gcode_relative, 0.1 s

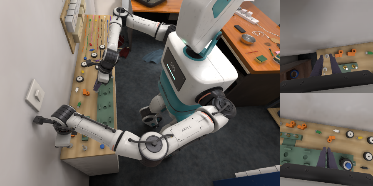R 507 -141 907, 38 -5 -92, -13 -99 0, 7. L 668 140 907, 26 -4 -96, -13 -99 0, 26. Base. Camera 460 404 1617, -23 -53 -82, -96 26 10

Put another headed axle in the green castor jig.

T1 G91 G1 X-13.2 Y1.5 Z-4.5 A0.0 B0.0 C0.0 S0.0
